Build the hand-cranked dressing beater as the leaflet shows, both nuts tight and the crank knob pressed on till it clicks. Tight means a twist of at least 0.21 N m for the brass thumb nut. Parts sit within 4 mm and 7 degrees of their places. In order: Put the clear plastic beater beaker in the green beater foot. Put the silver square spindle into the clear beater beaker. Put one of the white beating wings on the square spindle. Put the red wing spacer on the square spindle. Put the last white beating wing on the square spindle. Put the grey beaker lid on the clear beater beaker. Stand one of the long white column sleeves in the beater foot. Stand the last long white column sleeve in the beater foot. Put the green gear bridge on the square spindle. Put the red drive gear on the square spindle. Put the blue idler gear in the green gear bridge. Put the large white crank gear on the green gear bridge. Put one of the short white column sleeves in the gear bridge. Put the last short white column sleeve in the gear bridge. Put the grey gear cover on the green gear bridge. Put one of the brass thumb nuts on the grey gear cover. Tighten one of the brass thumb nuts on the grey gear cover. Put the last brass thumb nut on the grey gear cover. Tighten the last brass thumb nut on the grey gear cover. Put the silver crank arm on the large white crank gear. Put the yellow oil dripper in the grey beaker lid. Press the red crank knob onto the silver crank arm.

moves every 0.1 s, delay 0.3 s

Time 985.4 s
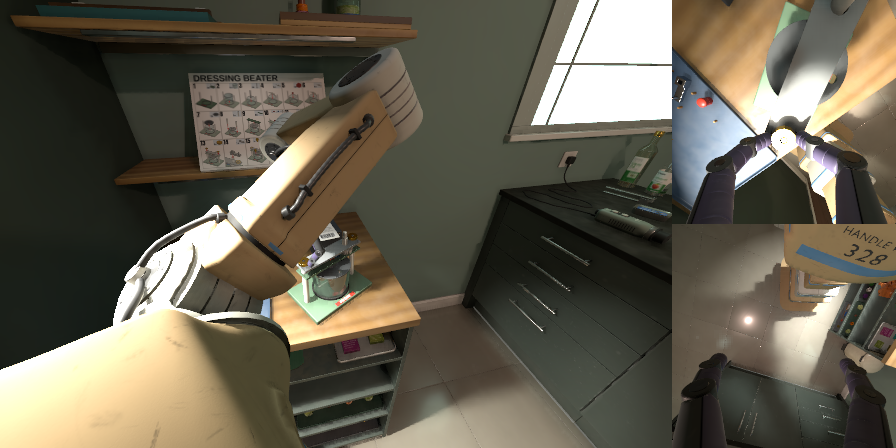C531 R577536213500600500451500587126t500426646i500574647e559476160 L480600372500600500580500441025t500521646i500479647e513509334 E561531

L500498499500521500500t500503500i500497500
hold
hold
Li500499500
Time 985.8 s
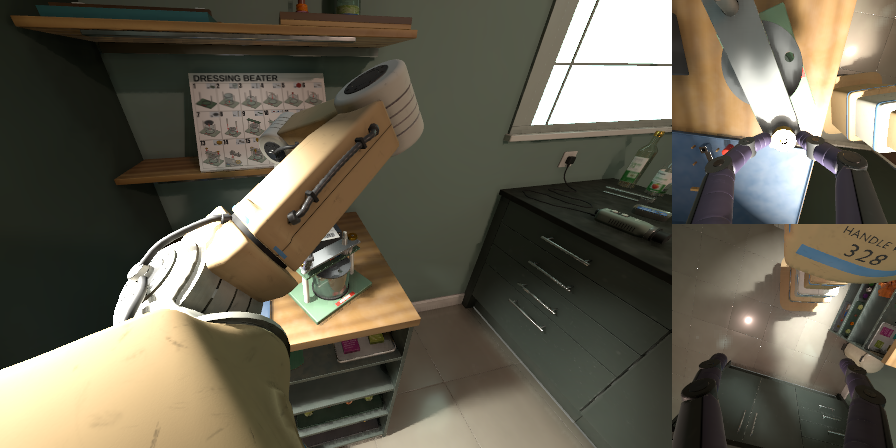C531 R577536213500600500451500587126t500426646i500574647e559476160 L480600372500600500535500406029t500523646i500477647e514510334 E561531

Lt500501500
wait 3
L499499498500499500500
L499499498500496500500
L499499498500483500500
L500498498500463500500e496494498
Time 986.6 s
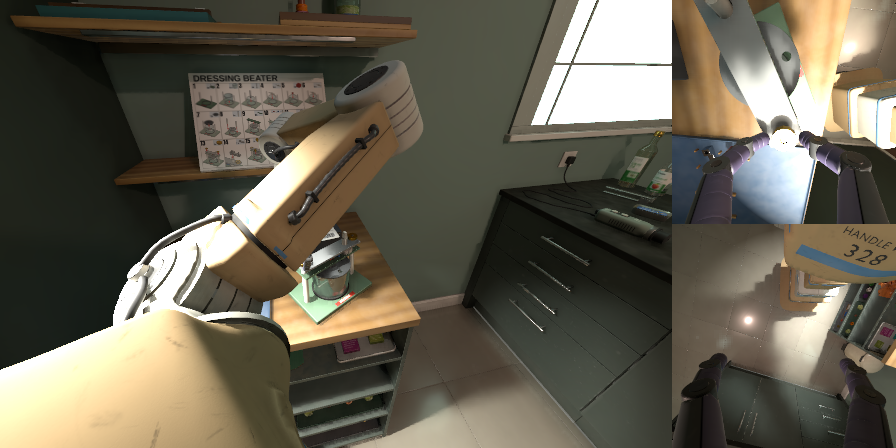C531 R577536213500600500451500587126t500426646i500574647e559476160 L480600372500600500535500406033t500525646i500476647e514510334 E561531

L500498499500451500500
L500498499500446500500
L499498498500446500500
L499498498501447500500e496492498
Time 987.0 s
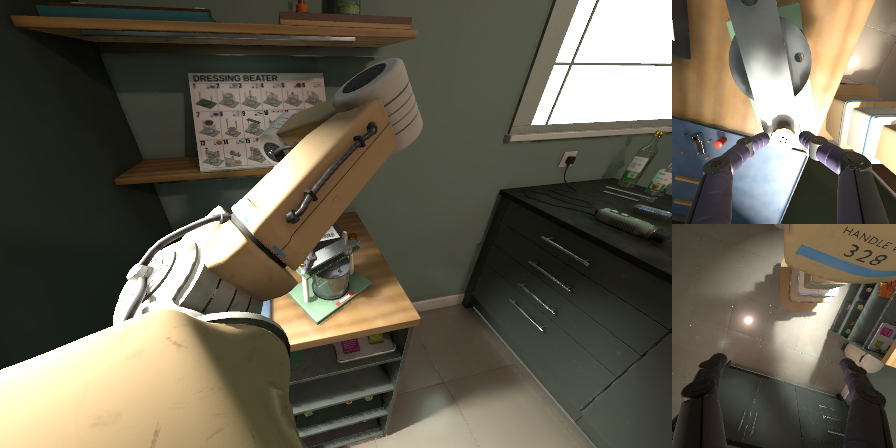C531 R577536213500600500451500587126t500426646i500574647e559476160 L480600372500600500567500426033t500525646i500476647e512508334 E561531

L500499498501446500500
L500499498500445500500
L499498499500445500500
L499498499500446500500e494492497
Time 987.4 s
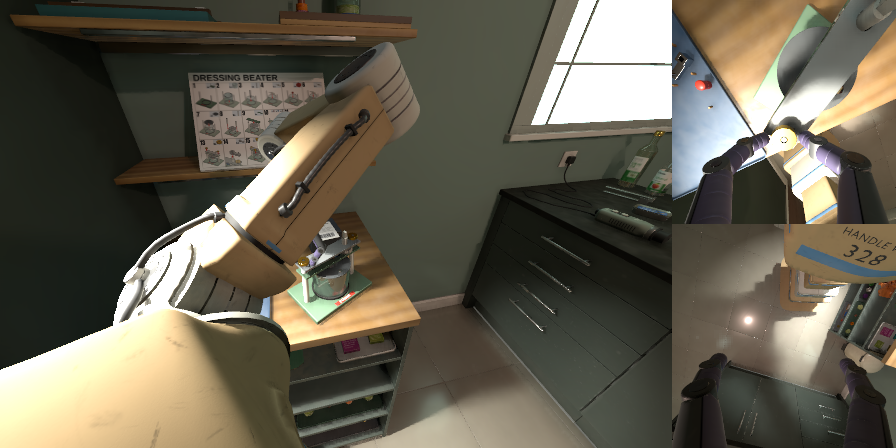C531 R577536213500600500451500587126t500426646i500574647e559476160 L480600372500600500600500498033t500525646i500476647e510505333 E561531

L499498498500447500500
L500498498500446500500
L500498499500445501500
L500498499500446500500e495493499
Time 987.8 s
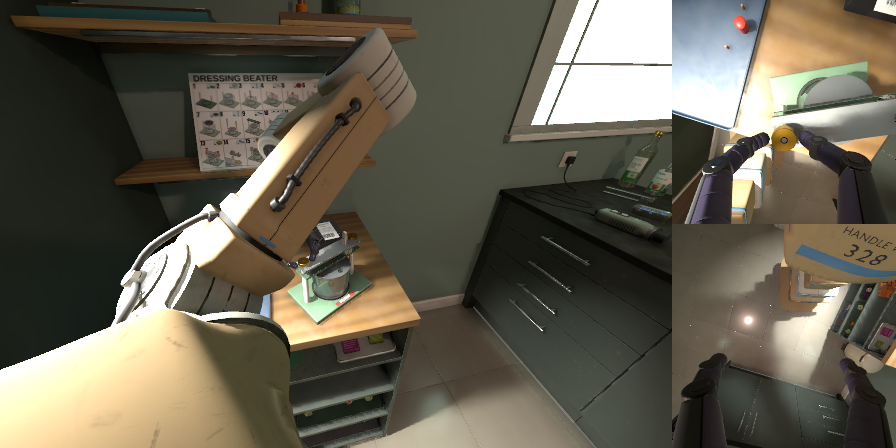C531 R577536213500600500451500587126t500426646i500574647e559476160 L480600372501600500570500572033t500525646i500476647e508502333 E561531

L500498499500446500500t500498499i500503499
L499499498500445500500t500494498i500509497
L499499498500460500500t500498499i500503499
L500498499500485500500t500495499i500507498
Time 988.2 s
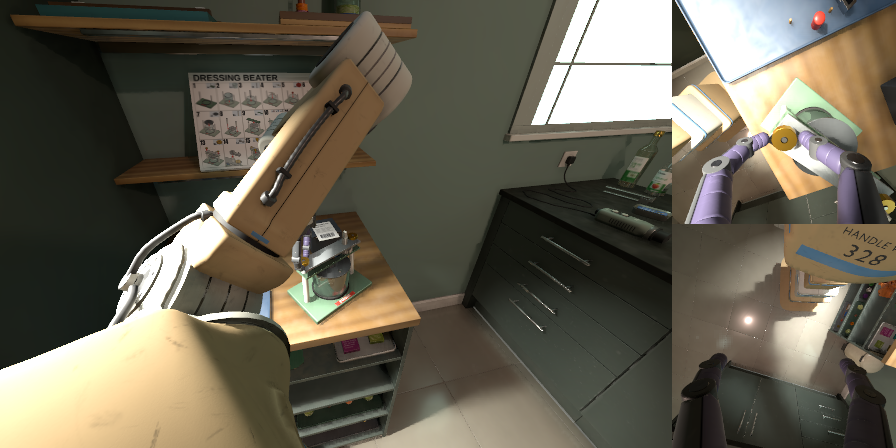C531 R577536213500600500451500587126t500426646i500574647e559476160 L480600372500600500495500600033t500525646i500476647e505500332 E561531

L500498499500512500500t500492498i500512497e500500499
L500498499500536500500t500490497i500514495
L500498498500550500500t500490497i500514495
L500498499501553500500
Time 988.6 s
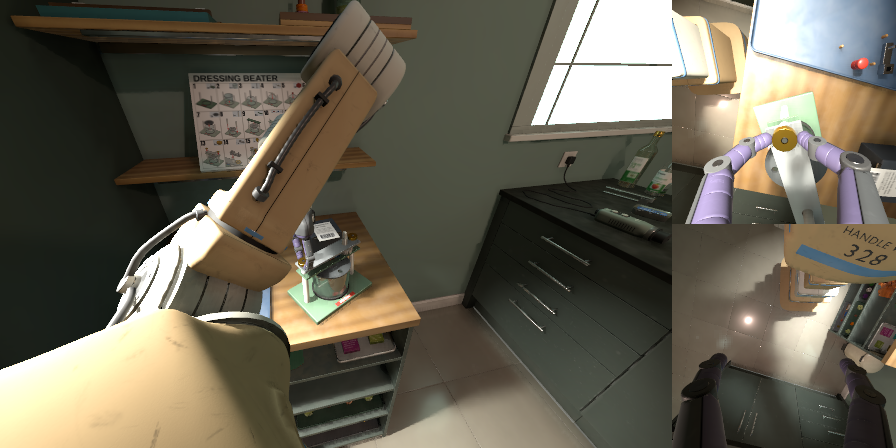C531 R577536213500600500451500587126t500426646i500574647e559477160 L480601372500600500454500589026t500522645i500479646e504499332 E561531

L500498499501555500500e506505501
L500498498500555500500i500514495
L500498498500554500500
L500498498500553500500
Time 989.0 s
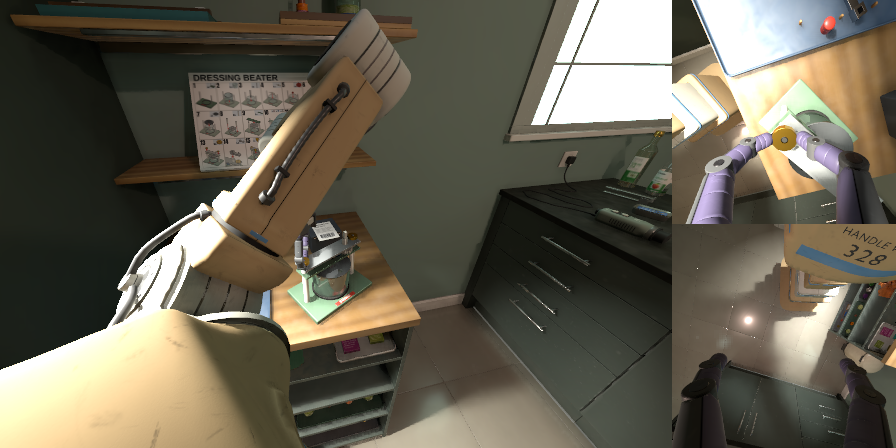C531 R577536213500600500451500587126t500426646i500574647e559476160 L480600372500600500525500597024t500521645i500480646e507501332 E561531

L500498498500554500500
L500498498500555500500e503506502
L500498498500555499500
L500498498500554499500
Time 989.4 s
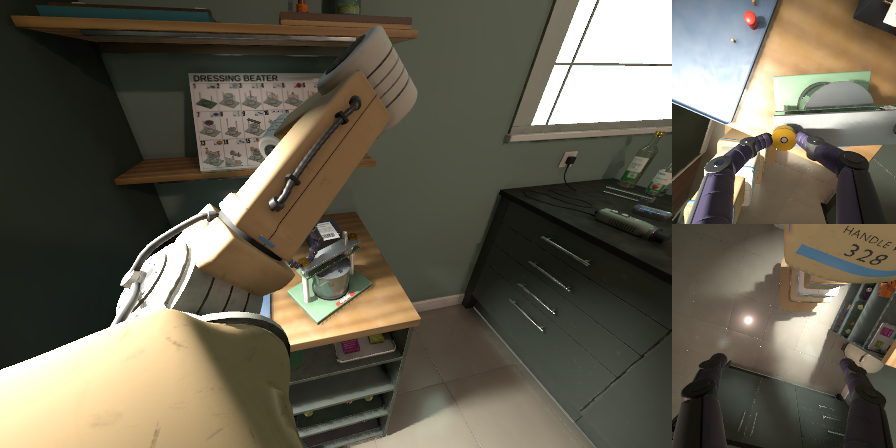C531 R577536213500600500451500587126t500426646i500574647e559476160 L480601372500600500588500548024t500521645i500480646e510505333 E561531

L500498498500554500500
L500498498500555500500
L500498498500555500500t500496499i500508498e502505501
L499498498500553500500t500501500i500501500
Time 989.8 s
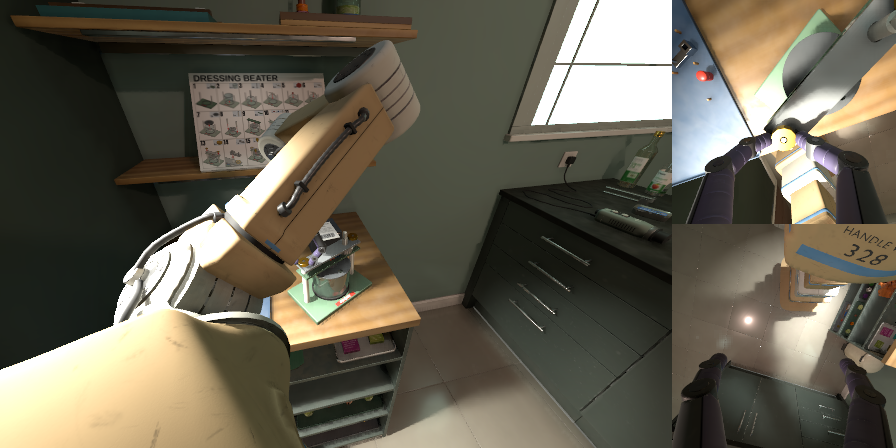C531 R577536213500600500451500587126t500426646i500574647e559476160 L480601372500600500595500469024t500521645i500480646e512508333 E561531

L499498498500541500500t500502500i500498500
L500498499500520500500t500502500
hold
hold
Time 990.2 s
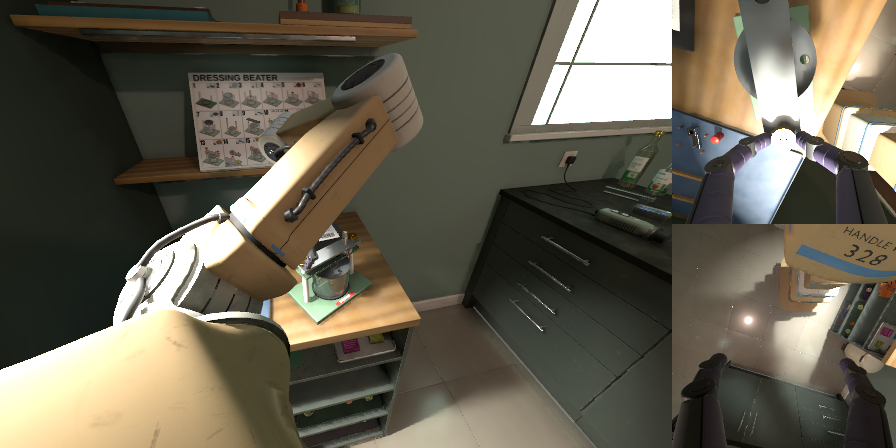C531 R577536212500600500451500587126t500426646i500574647e559476160 L480600372500600500544500410027t500522645i500478646e513510334 E561531

hold
hold
L499498498500499500500
L499499498500497500500
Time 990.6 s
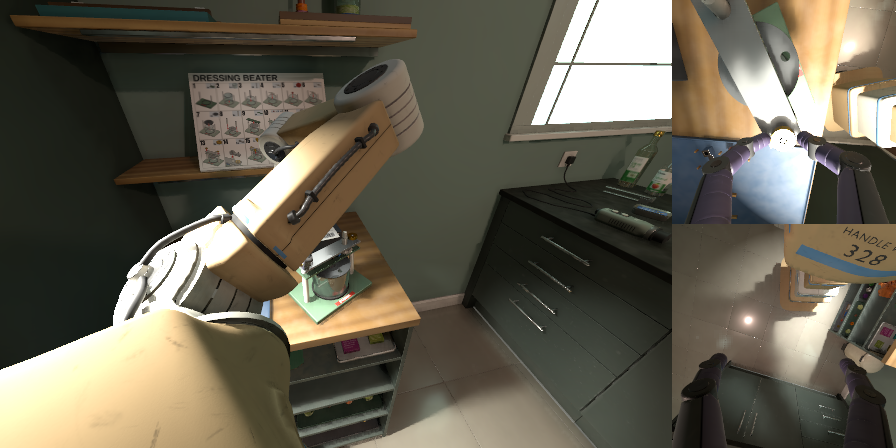C531 R577536213500600500451500587126t500426646i500574647e559476160 L480600372500600500534500406029t500523645i500477646e513510334 E561531

L499499499500491500500
L499499499500473500500
L500498498500456500500
L500498498501448500500
L500498498501446500500t500501500e495491497
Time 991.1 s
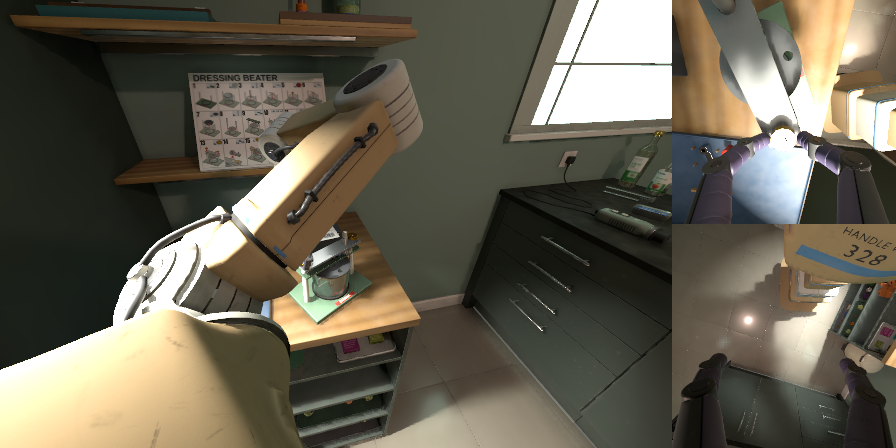C531 R577536213500600500451500587126t500426646i500574647e559476160 L480600372500600500545500411029t500523645i500477646e513510334 E561531

L500498498500445500500
L499498498500446500500i500499500
L499499499501446500500
L500498499501446500500
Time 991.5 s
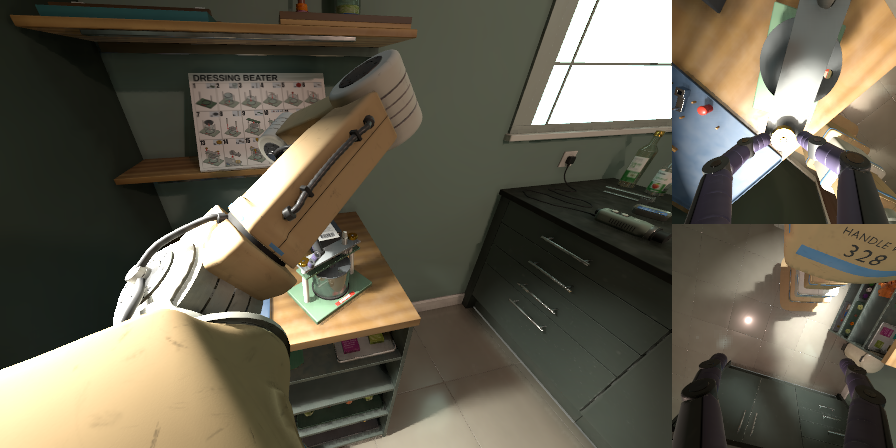C531 R577536213500600500451500587126t500426646i500574647e559476160 L480600372500600500595500468030t500523645i500477646e511506333 E561531

L500498498500445500500t500501500e494492498
L499498498500446500500i500499501
L499498499500447500500t500501501
L500498499500446500500
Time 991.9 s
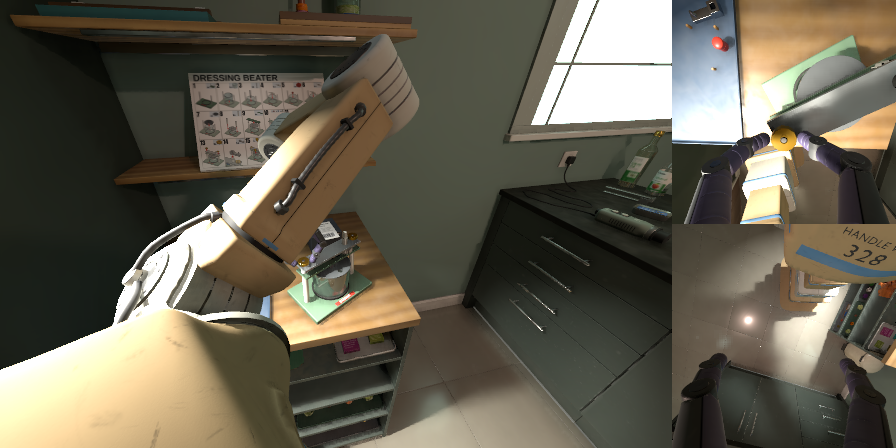C531 R577536213500600500451500587126t500426646i500574647e559476160 L480600372500600500588500548031t500524645i500476646e509503333 E561531

L500498499500446500500e494493498
L500499498500446500500t500495500i500505500
L500498498500447500500t500496499i500505499
L500498499500451500500t500496500i500505500
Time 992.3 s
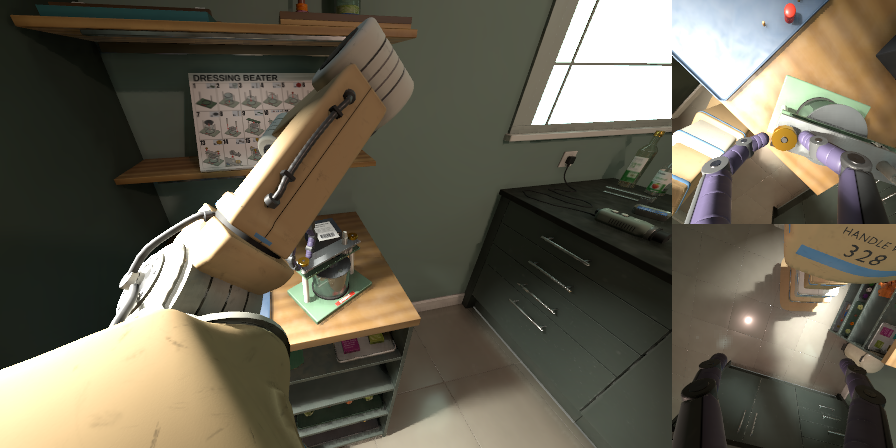C531 R577536213500600500451500587126t500426646i500574647e559476160 L480600372500600500525500597033t500525646i500475647e506501332 E561531

L499498499500471500500t500496499i500504499
L499498498500498500500t500492497i500510496
L499499498500525500500t500489496i500516494e503501500
L500499498500544500500t500493497i500510496
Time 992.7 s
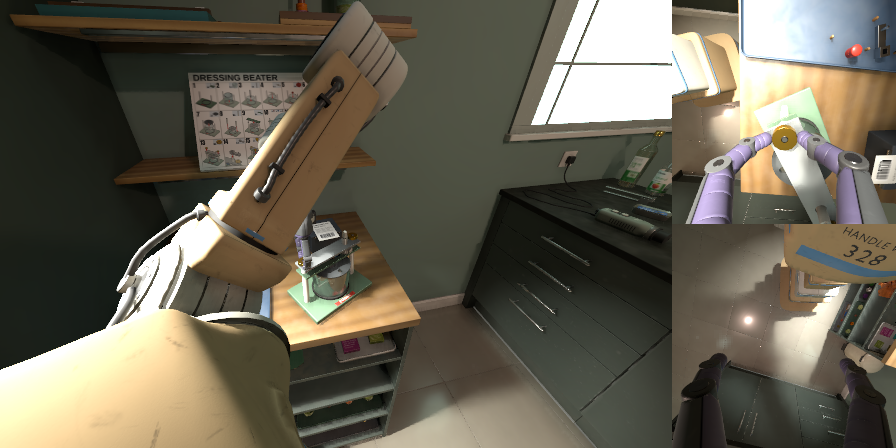C531 R577536213500600500451500587126t500426646i500574647e559476160 L480600372500600500453500588027t500523646i500479647e504499332 E561531

L500498498500553500500t500494498i500507498
L499498498501555500500t500493498i500509497
L499498499501554500500t500492498i500510497e505505501
L499498499500554500500t500491497i500512496
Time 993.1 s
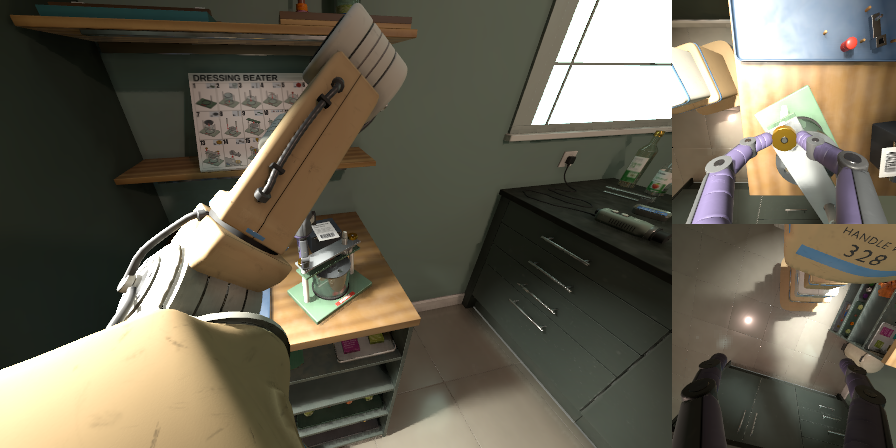C531 R577536213500600500451500587126t500426646i500574647e559476160 L480601372500600500495500600025t500522646i500480646e506501332 E561531

L500498499500554500500t500490496i500514495
L500498499500555500500
L500498498500554500500t500489497i500516495
L499498498500554500500e503505501
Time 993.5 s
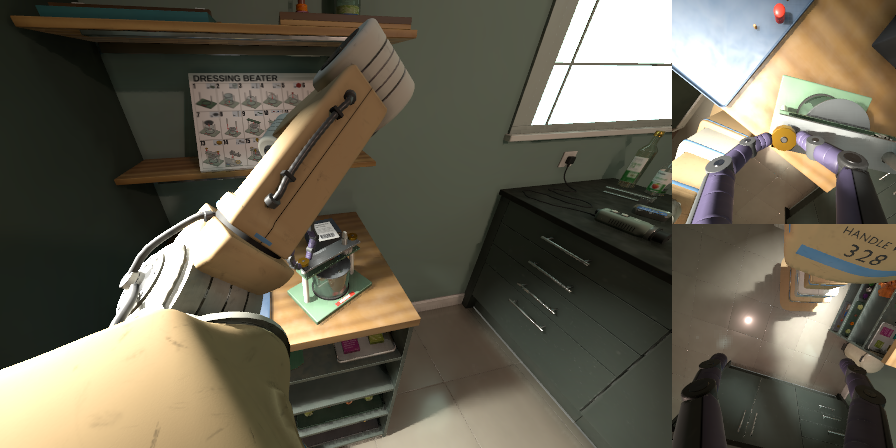C531 R577536213500600500451500587126t500426646i500574647e559476160 L480601372500600500569500572025t500521646i500480646e509503333 E561531

L499498498500555499500
L500498499500554499500
L500498499500554500500
L500498498500554500500t500492497i500512496
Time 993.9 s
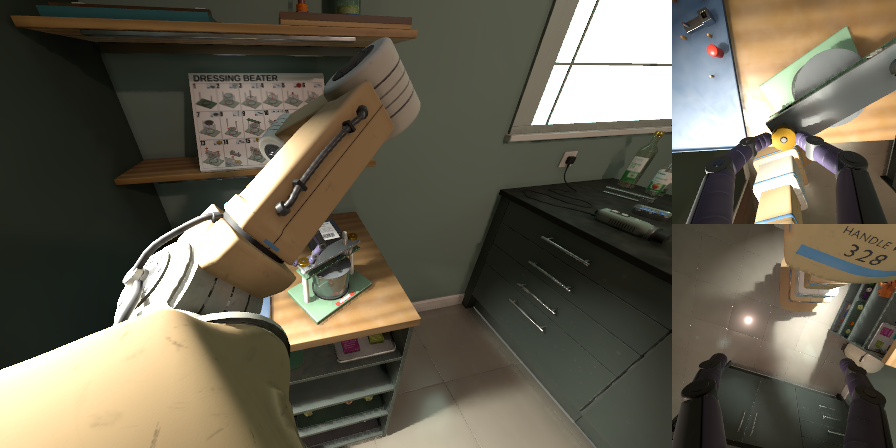C531 R577536213500600500451500587126t500426646i500574647e559476160 L480601372500600500600500498024t500521646i500479646e511506333 E561531

L500498498500553500500t500498499i500504499e503505501
L500498499500549500500t500501500i500499500
L499498498500532499500t500503500i500497500
Lt500503500i500497500
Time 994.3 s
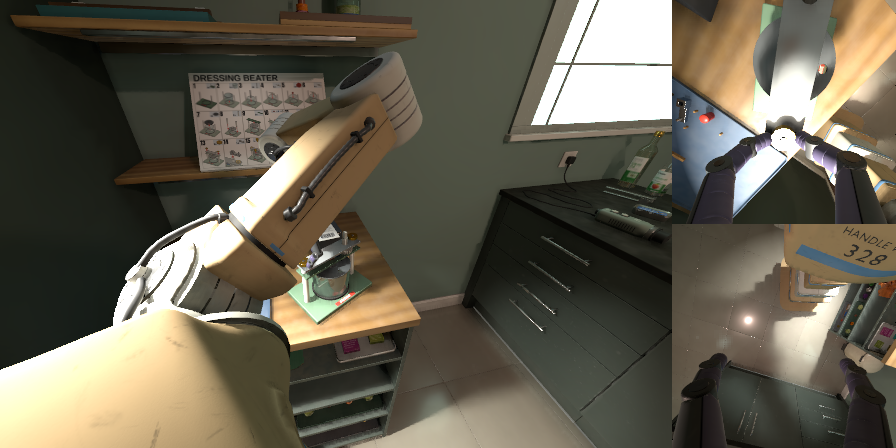C531 R577536213500600500451500587126t500426646i500574647e559476160 L480601372500600500567500426025t500521646i500479646e513509334 E561531

L499499499500502500500
Lt500502500
L500498499500499500500
L500498498500496500500
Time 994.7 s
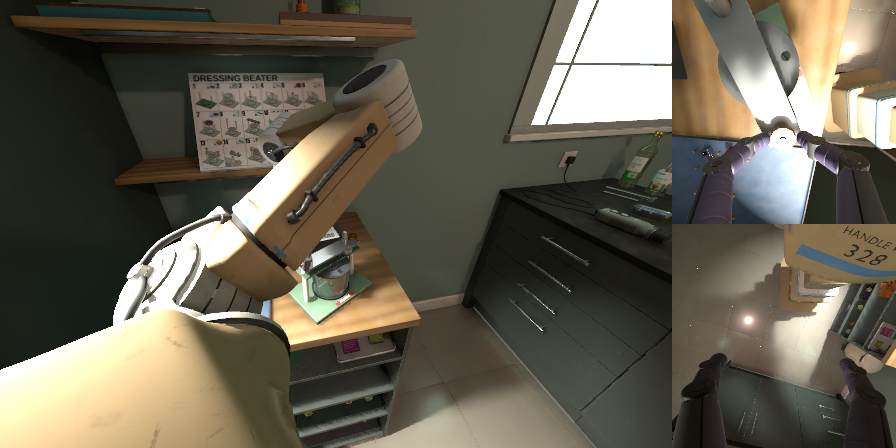C531 R577536213500600500451500587126t500426646i500574647e559476160 L480601372500600500535500406031t500524646i500476647e513510335 E561531

L500499498500492500500
L500499499501477500500
L499498499501463500500
L499498498500457500500
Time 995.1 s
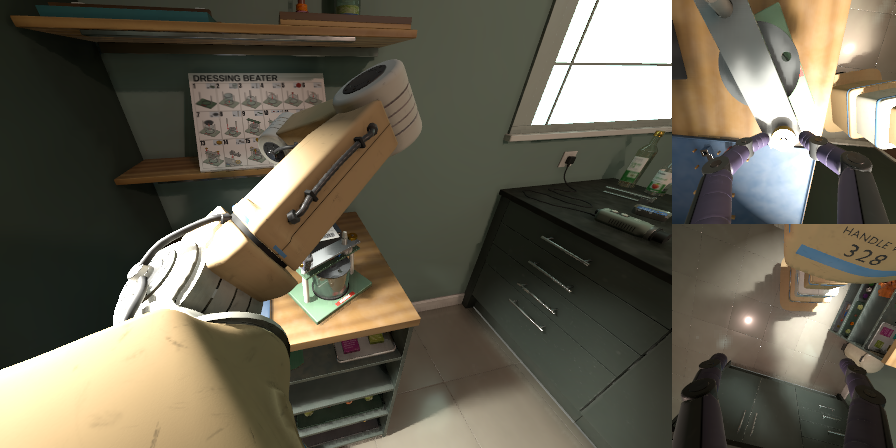C531 R577536213500600500451500587126t500426646i500574647e559476160 L480601372500600499538499408033t500525646i500475647e513510334 E561531

L500498498500455500500e496493498
L500498499500454500500
L499498498500455500500
L500499498500455500500
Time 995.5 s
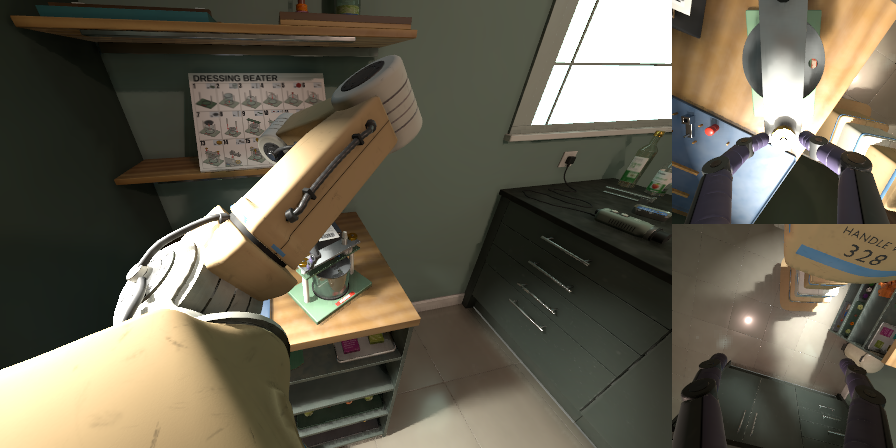C531 R577536213500600500451500587126t500426646i500574647e559476160 L480601372500600500580500441033t500525646i500475647e512508334 E561531

L500499499500456500500t500495500i500505500e496494498
L499498499500455500500
L499498498500459500500t500499500i500502500
L500498498500477501500t500498499i500506498
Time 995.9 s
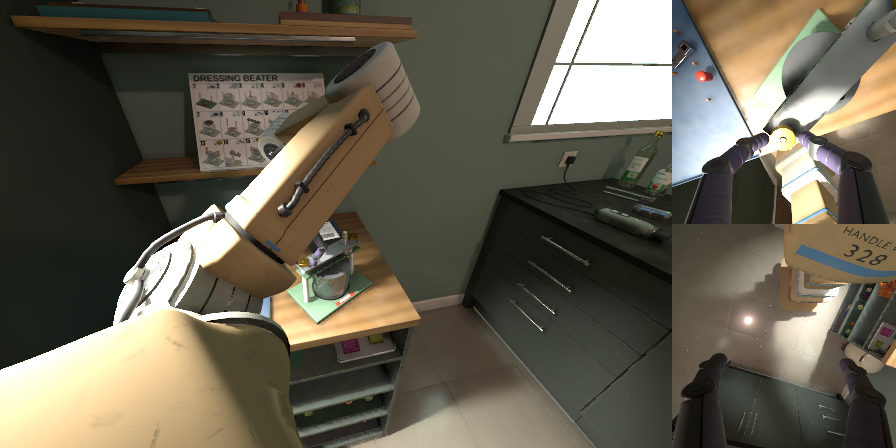C531 R577536213500600500451500587126t500426646i500574647e559476160 L480601372500600500600500505033t500525646i500475647e510505333 E561531

L500498499500499501500t500493497i500512496
L500498499500521500500t500490496i500515494
L500498499500538499500
L499498499501544500500t500491497i500516494e503504501
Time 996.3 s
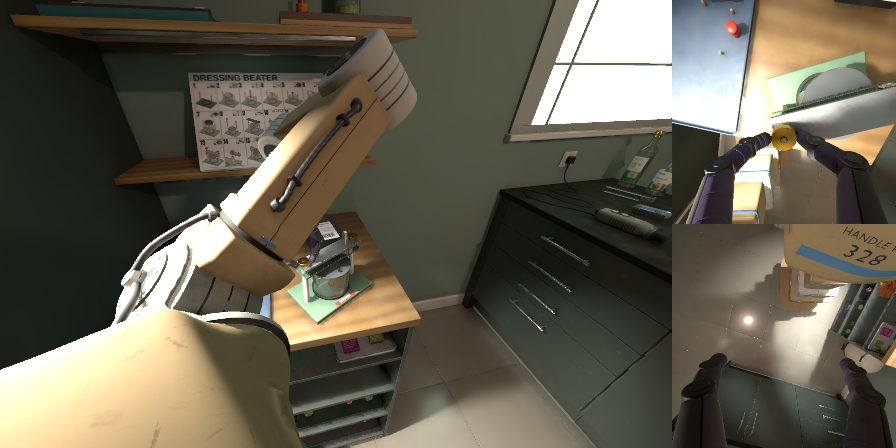C531 R577536213500600500451500587126t500426646i500574647e559476160 L480600372500600500587501548027t500522646i500478647e510504333 E561531

L500498499501545500500
L500498498500544500500i500516495
L500498499500545500500
L500498499500546500500
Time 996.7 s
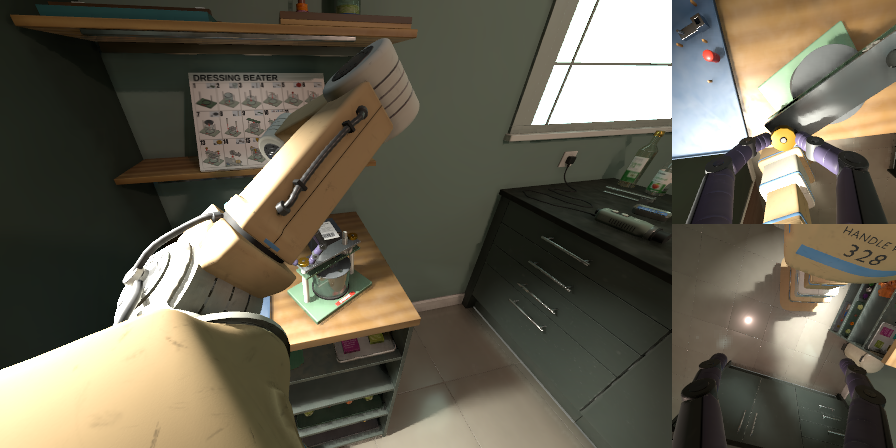C531 R577536213500600500451500587126t500426646i500574647e559476160 L480601372500600500600500495024t500520645i500479646e511506333 E561531

L500498499500546500500t500493498i500512496e502504501
L500498498500545499500t500498500i500504499
L500498498500542499500t500501500i500499500
L500498498500527500500t500502500i500498500
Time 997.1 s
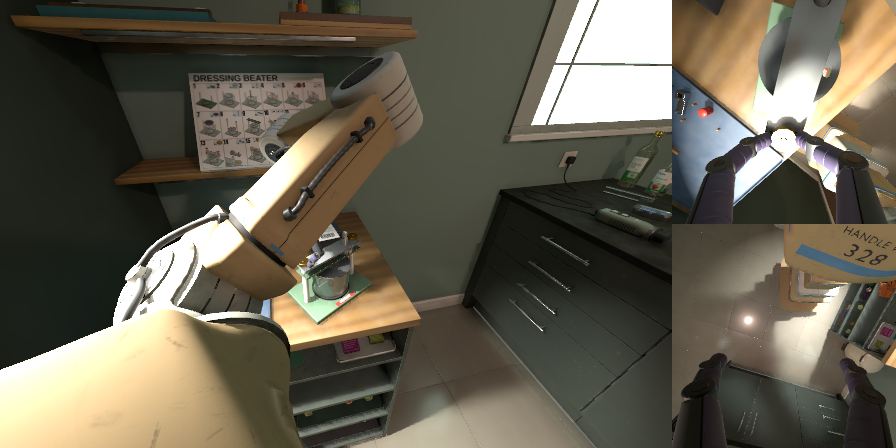C531 R577536213500600500451500587126t500426646i500574647e559476160 L480601372499600500575501434024t500521645i500480646e513509334 E561531

hold
hold
L499498499500500500500
hold
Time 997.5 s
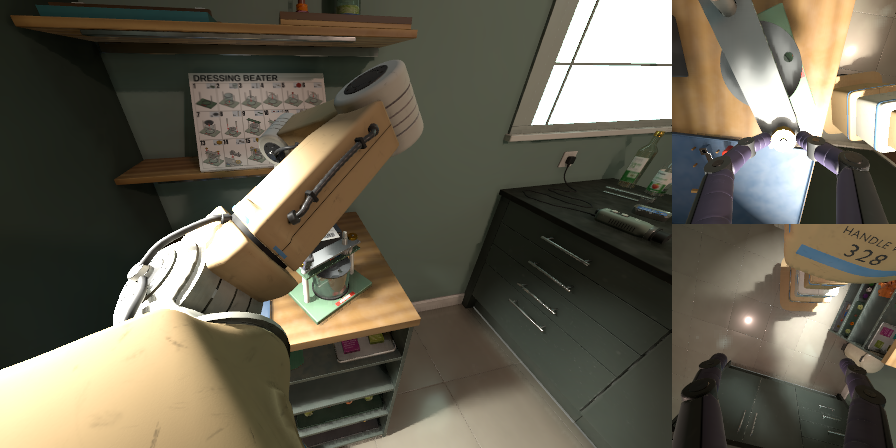C531 R577536213500600500451500587126t500426646i500574647e559476160 L480601372500600500535500406029t500523645i500477647e514510334 E561531

hold
L499499498500497500500i500499500
L499499498500480500500
L499498498500462500500
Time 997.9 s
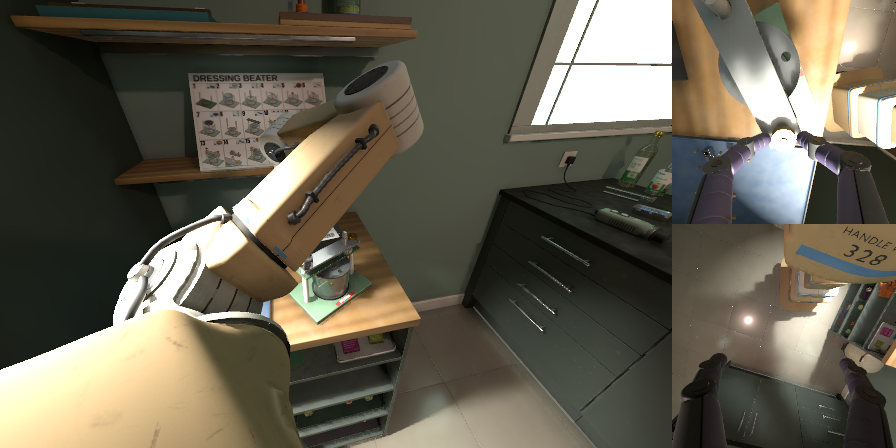C531 R577536213500600500451500587126t500426646i500574647e559476160 L480601372500600500534500406029t500523645i500477646e514510334 E561531

L499498499500454500500
L499498499500453500500t500501500e495492498
L500498498500453500500t500502500
L500498498500453500500
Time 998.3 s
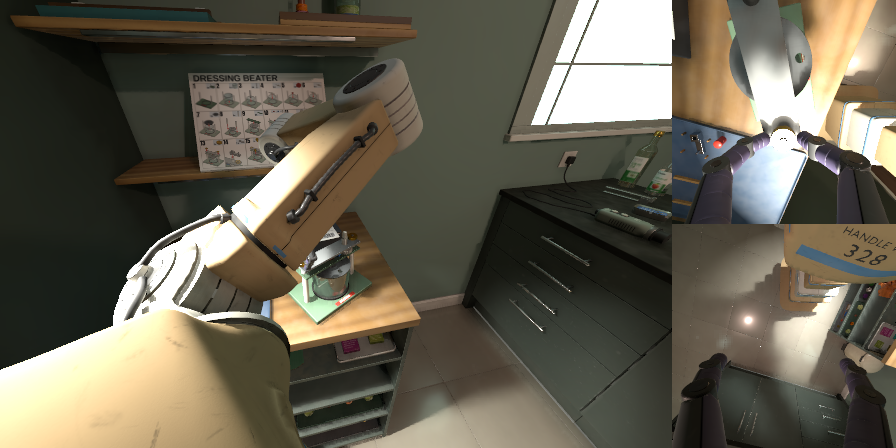C531 R577536213500600500451500587126t500426646i500574647e559476160 L480601372500600500567500426030t500523645i500476646e513509334 E561531

L500499498500453500500i500499500
L499499499501453500500
L499498499501453500500e496493498
L500498498500455500500t500497501i500505500
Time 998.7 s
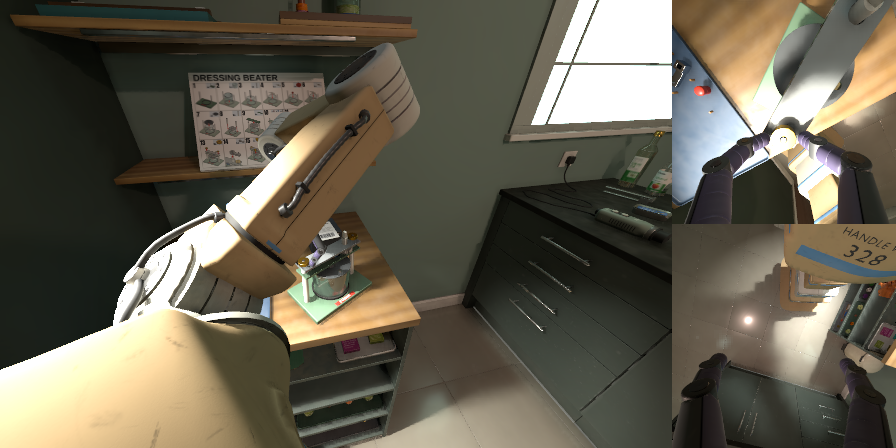C531 R577536213500600500451500587126t500426646i500574647e559476160 L480600372500600499599500488032t500525645i500476646e511506334 E561531

L500498498500472500500i500505500
Lt500496500
L500498499500499500500t500495500i500501500
Lt500493498i500509497
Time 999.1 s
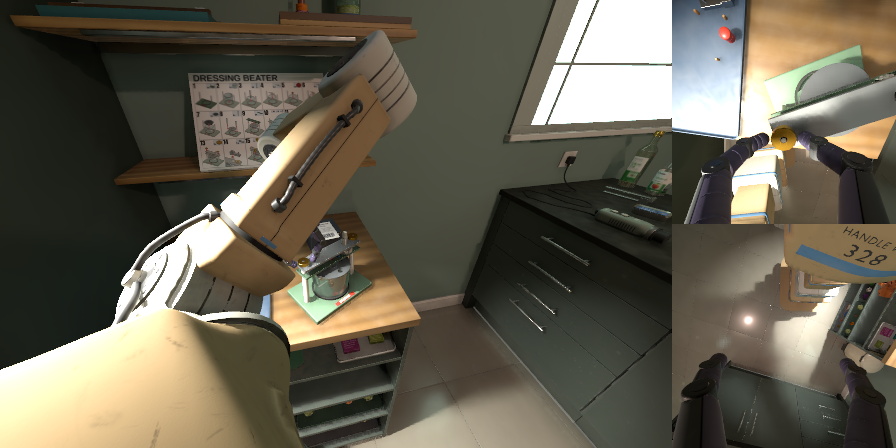C531 R577536213500600500451500587126t500426646i500574647e559476160 L480601372500600500586500552030t500524646i500477646e509504333 E561531

Lt500483493i500527489
Lt500473486i500541477
Lt500471485i500543475
Lt500471485i500543474
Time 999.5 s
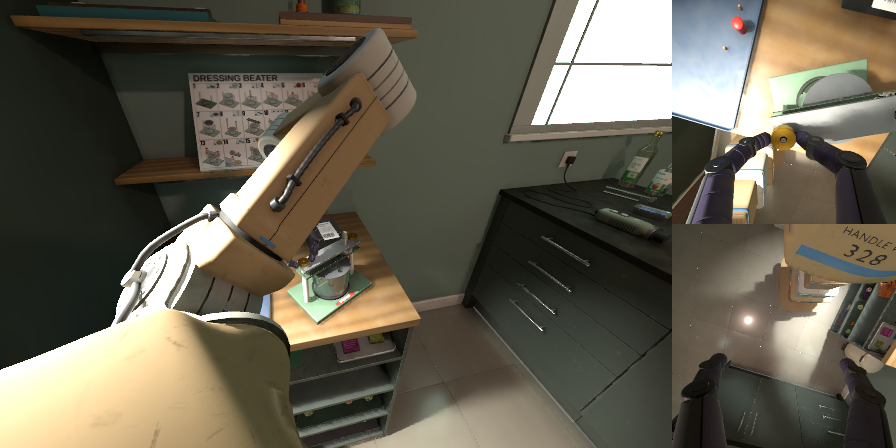C531 R577536213500600500451500587126t500426646i500574647e559476160 L480601372500600500584500554023t500519645i500480646e509504333 E561531

L499498498
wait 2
L499498498500504500500
L499498498500510500500
L499498498500514500500
L499498498500516500500
L499498498500516500500
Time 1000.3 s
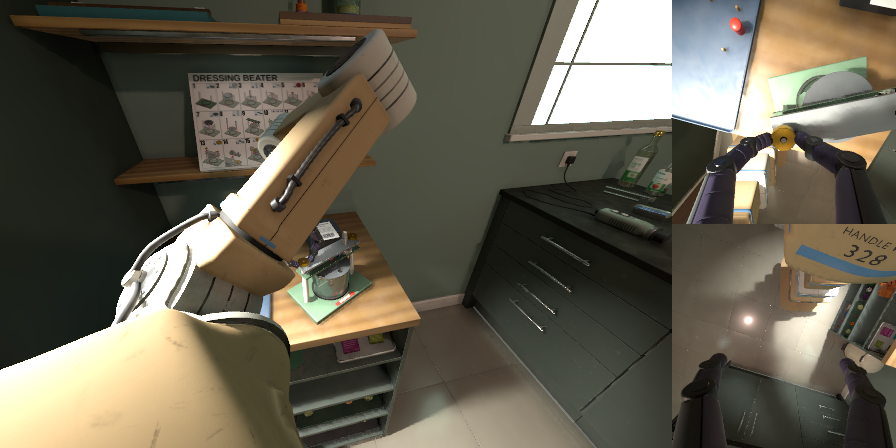C531 R577536213500600500451500587126t500426646i500574647e559476160 L480601372500600500587500549022t500520645i500480646e509504333 E561531

L499498498501516500500
L499498498501516500500
L499498498500517500500
L499498499500514500500e499499500
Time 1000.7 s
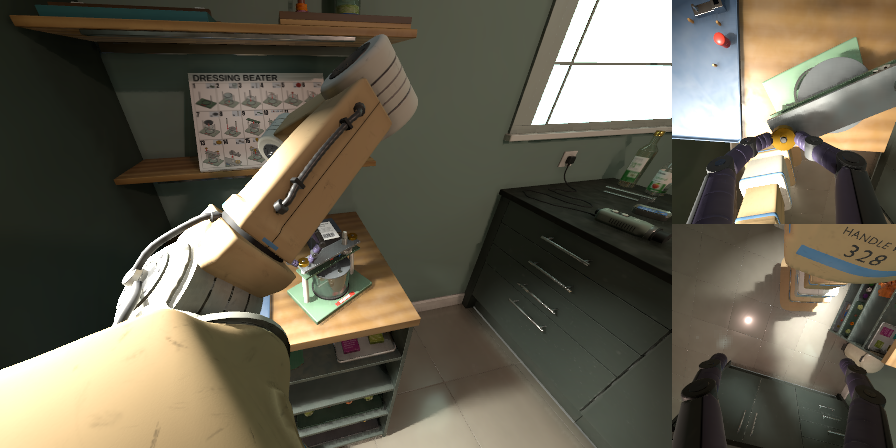C531 R577536212500600500451500587126t500426646i500574647e559476160 L480601372500600500596500527022t500520645i500480646e510505333 E561531

L499498499500509500500
L499498500500506500500
L499498500500506500500
L499498500500506500500
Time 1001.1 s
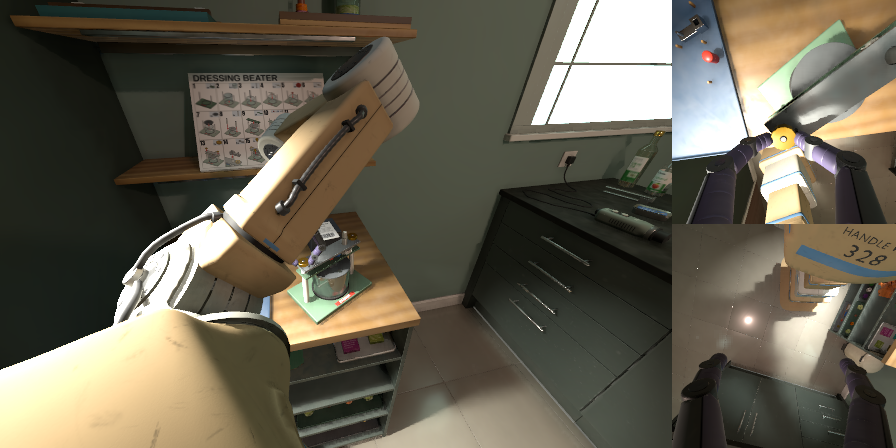C531 R577536213500600500451500587126t500426646i500574647e559476160 L480601371500600500600500508022t500519645i500480646e510505334 E561531

L499498501501506500500
L499498501501506500500
L500498501501505500500
L500498501500505500500
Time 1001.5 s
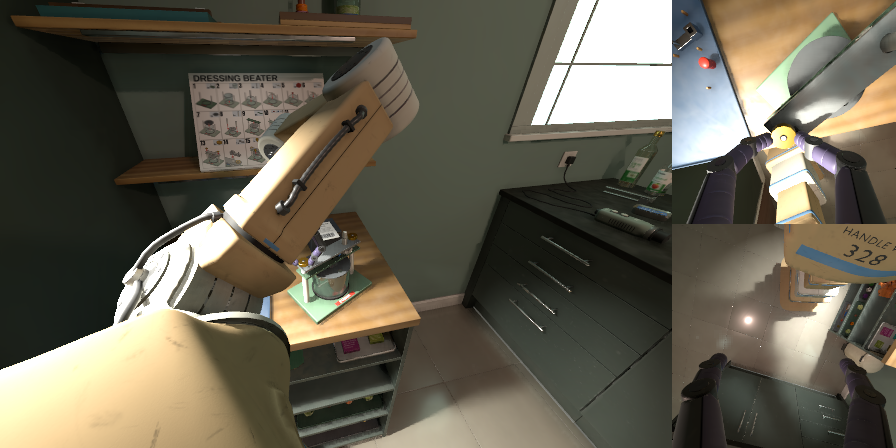C531 R577536213500600500451500587126t500426646i500574647e559476160 L480601371500600499600500499022t500519645i500481646e510506334 E561531

L499498501500506500500
L499498501501506500500
L500498501501506500500
L500498501501506500500
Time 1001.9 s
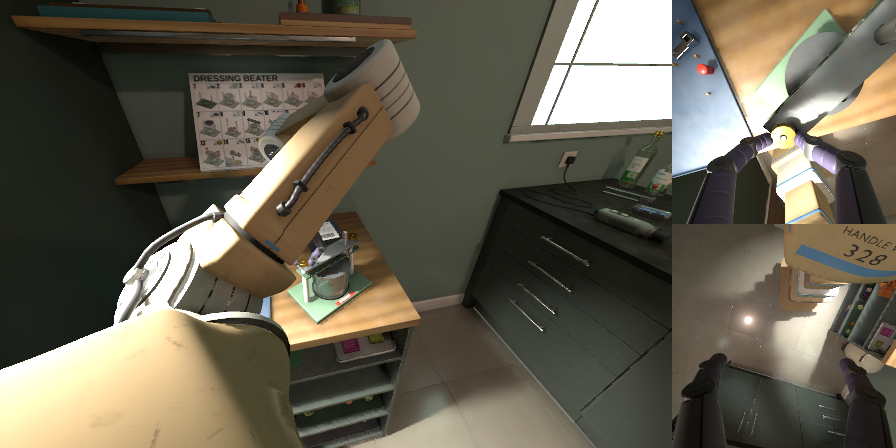C531 R577536213500600500451500587126t500426646i500574647e559476160 L480601371500600499600500492022t500519645i500481646e511506334 E561531

L500498501500506499500
L500498501500506499500
L500498501501506500500
L500498501501506500500
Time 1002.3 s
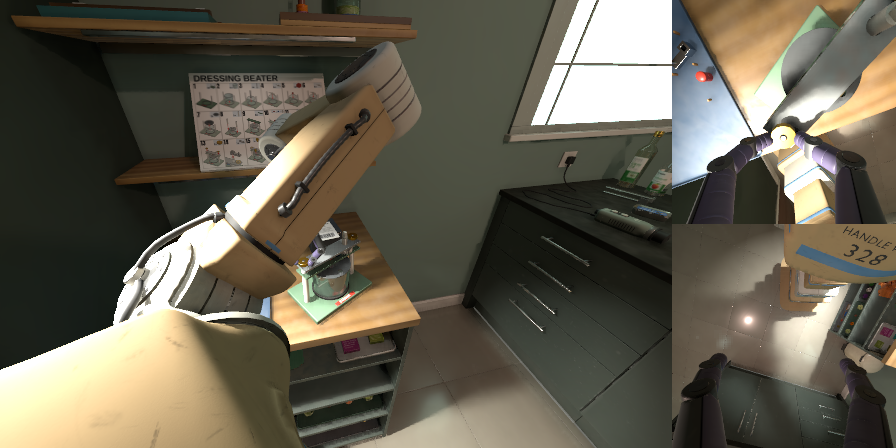C531 R577536213500600500451500587126t500426646i500574647e559476160 L480601371500600499599500484022t500519645i500480646e511507334 E561531

L500499499500499500500
hold
hold
hold
